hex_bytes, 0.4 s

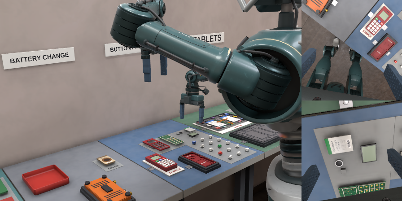R 179 503 1518, -7 99 -11, 67 -3 -74, 110. L 9 189 1040, 0 100 0, 45 0 89, 110. Base. Camera 1401, -1 26 97, 100 4 0

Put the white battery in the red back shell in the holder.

82571185C8589338D3000800800800800800800000800800800
